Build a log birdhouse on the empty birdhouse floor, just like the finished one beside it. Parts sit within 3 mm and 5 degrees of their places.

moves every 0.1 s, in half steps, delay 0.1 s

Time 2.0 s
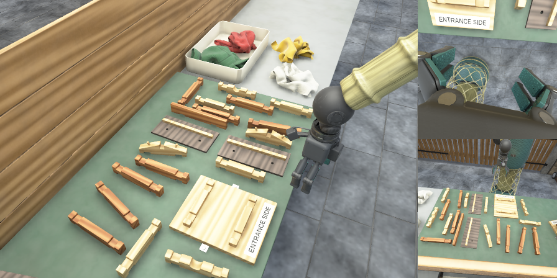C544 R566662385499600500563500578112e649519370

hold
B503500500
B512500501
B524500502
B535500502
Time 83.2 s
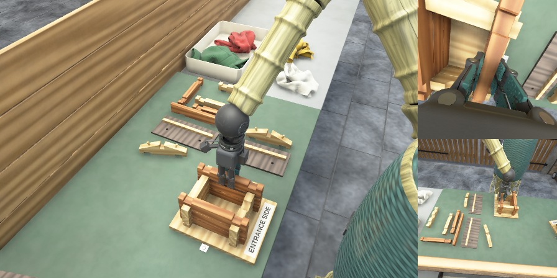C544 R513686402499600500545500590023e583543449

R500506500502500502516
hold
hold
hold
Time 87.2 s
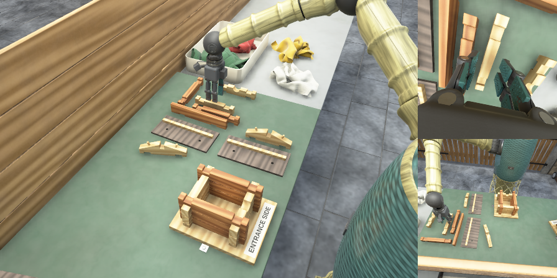C544 R505696522500600500546500589042e608585490

R500540502498500498500
R500552502
R500548500
R502536498e495524508
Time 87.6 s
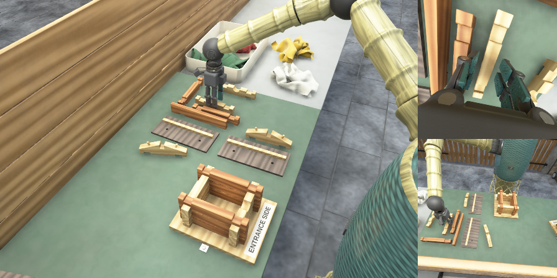C544 R505705523501600499546500589042e605589490

R500520500e499516506
hold
hold
R500498498500500500460
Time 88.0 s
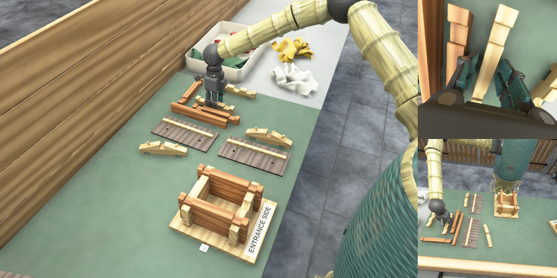C544 R505709523501600499546500589042e604592491

R500498498500500500460
R500500498500500500460
R500500498500500500473
R500496498
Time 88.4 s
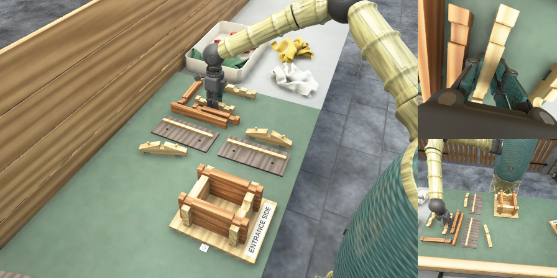C544 R505709523501600499546500589023e604592491

R498472498
R499444492
R496420474500492500500
R494412451500482500500e525454488
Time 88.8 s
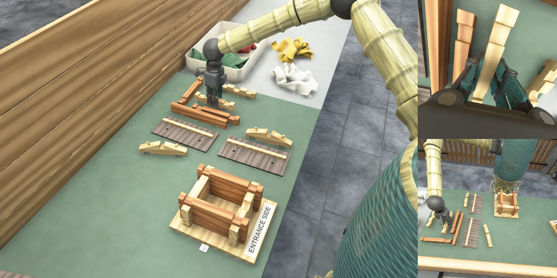C544 R505701522501600499546500589023e606588490

R490416431500470500500e525454486
R490430415500464500500e517458486
R489442403500462500500e510460483
R487452396500462500500e504464482
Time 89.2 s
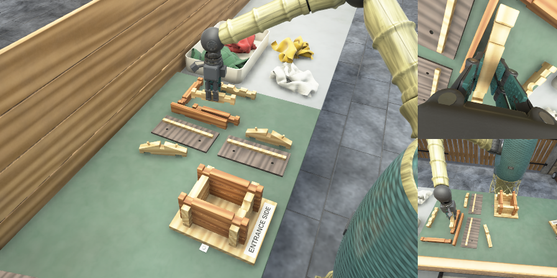C544 R503685506500600500525500597023e610578487

R488462392500462500500e497470484
R488468392498460500500e493474485
R488472390498460500500e487476485
R488478390498462500500e483480484
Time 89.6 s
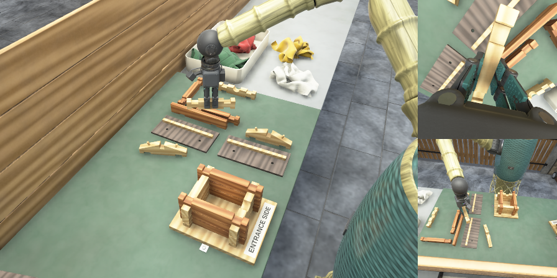C544 R500677483500600501495499600023e611571484

R486480388500462500500e478482482
R486482388500462500500e474482482
R488486388498462500500e470484481
R486488386498462500500e466486479
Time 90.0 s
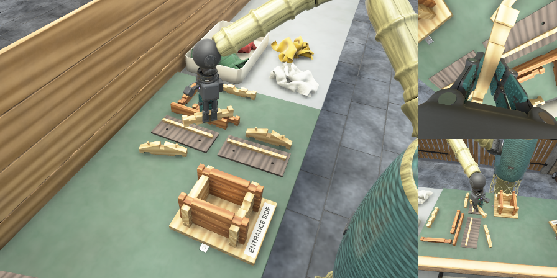C544 R498673459500600501467499595023e606566480

R486488388498462500500e462488478
R486488388500462500500e460488476
R488490388500462502500e456488474
R488492388498462502500e454490474
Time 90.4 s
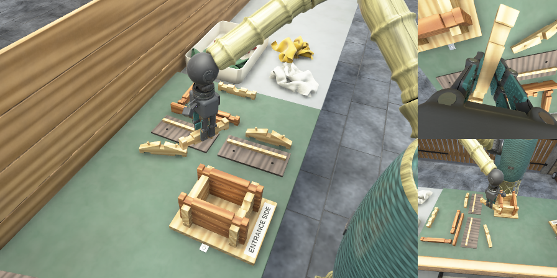C544 R495670435499600501442499581023e598562474

R486492388498460500500e448492471
R486498388498460500500e445496469
R487502394500464500500e445498467
R489506403500468500500e447502469
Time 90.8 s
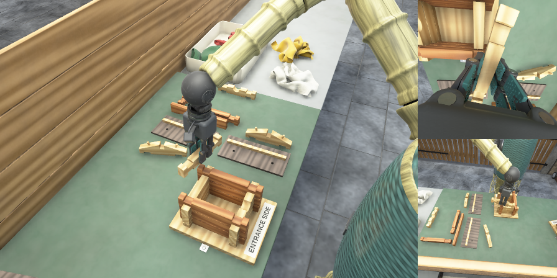C544 R492669411499600501421499561023e587560468

R491514423498472500500
R493520449498480502500
R498516476498488502500
hold
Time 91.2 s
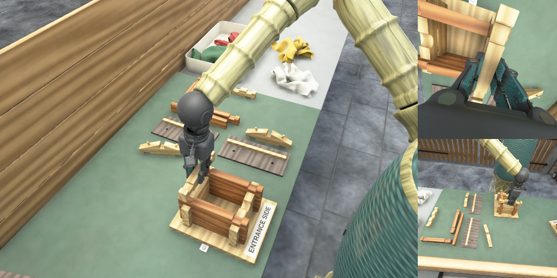C544 R490673396498600501411498545023e577561462

R500498500
hold
R500502500
R500514500502500498500
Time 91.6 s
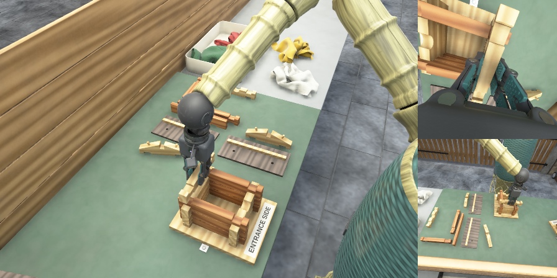C544 R490673396498600500410498544023e576561462

R500526502502500496500
R498530502
R498526500
R500520500e492512503
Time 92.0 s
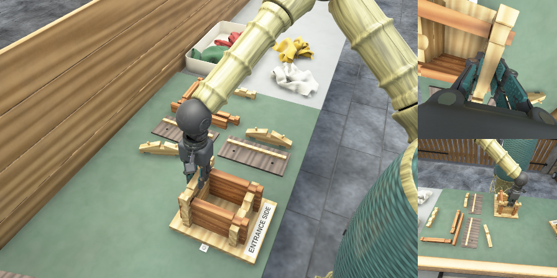C544 R490678396500600501410500544023e573563461

R500516498e492512503
R500512500
R500508500
R500502498
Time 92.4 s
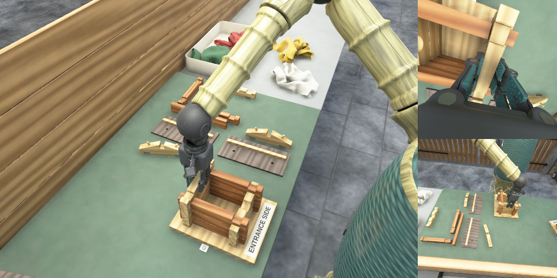C544 R490682396500600501410500544023e572565461

R502500496
hold
hold
R500498500
R500500500500500500517
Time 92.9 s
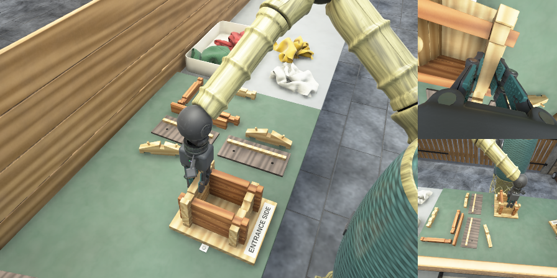C544 R490682396500600501410499544023e571565461

hold
R500500500
hold
R500494500
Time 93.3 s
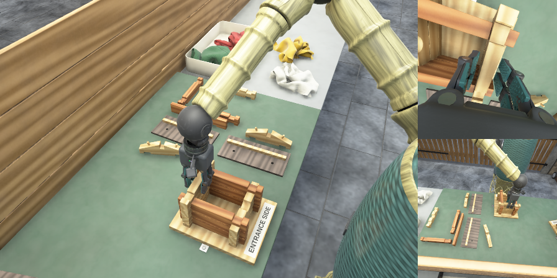C544 R490682396500600501410499544040e571565461

R500466502
R503438510500502500500e534478507
R512438541498508502500e558484527
R523458578496514502506e578496547
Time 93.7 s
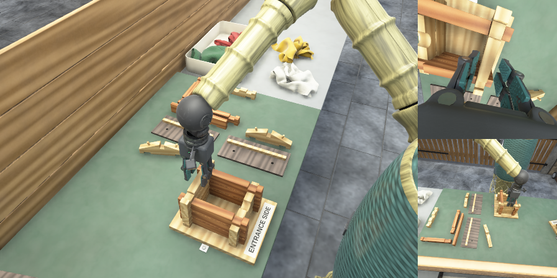C544 R491673398500600501411499546040e575562462

R527480601494522503500e589508558
R529494605491528505500e589516556
R529504605491530505500e589520554
R529508603491532505500e588524550
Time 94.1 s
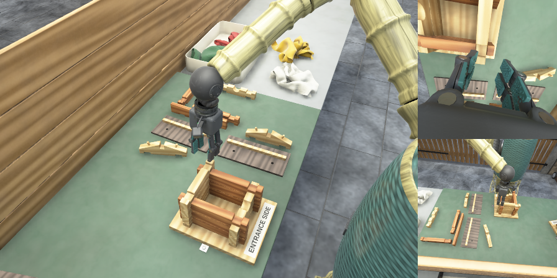C544 R496669419496600496420499560046e593563473

R529512605493532507500e586526546
R528514607493532507500e585528540
R527514605493532507500e583528536
R527514603495532508500e580530531
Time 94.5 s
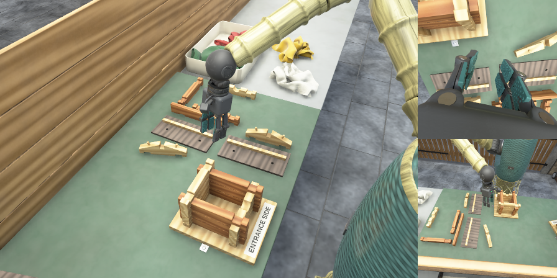C544 R503672442489599491437500578046e612569483

R527516603495534510500e578530529
R527518603495532510500e576532525
R529520603497532510500e570532520
R529520605497534510500e571534518
